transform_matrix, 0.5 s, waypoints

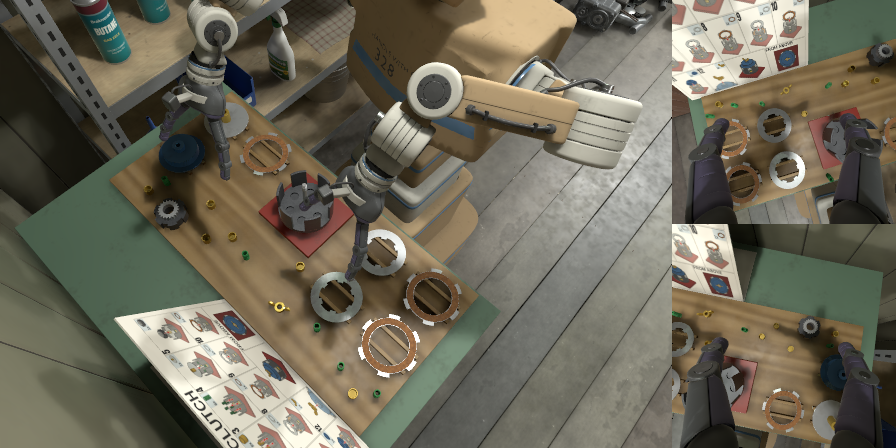R 563 -123 249, 49 10 -87, 20 -98 0, 126, tips 0 -74 146, 0 74 147. L 505 171 252, 49 -11 -86, -22 -98 0, 126, tips 0 75 146, 0 -74 147. Base. Camera 731 404 970, -32 -30 -90, -72 70 2
right matrix: 0.848 0.204 0.489 0.563 0.177 -0.979 0.101 -0.123 0.499 0.001 -0.867 0.249; gripper: 0.126; thumb: 0.000 -0.074 0.146; index: 0.000 0.074 0.147
left matrix: 0.844 -0.217 0.491 0.505 -0.189 -0.976 -0.107 0.171 0.502 -0.002 -0.865 0.252; gripper: 0.126; thumb: 0.000 0.075 0.146; index: 0.000 -0.074 0.147
base: 0.000 0.000 0.000

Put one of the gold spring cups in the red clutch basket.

right matrix: 0.848 0.204 0.489 0.563 0.177 -0.979 0.101 -0.123 0.499 0.001 -0.867 0.189
left matrix: 0.844 -0.217 0.491 0.504 -0.189 -0.976 -0.107 0.171 0.502 -0.003 -0.865 0.190
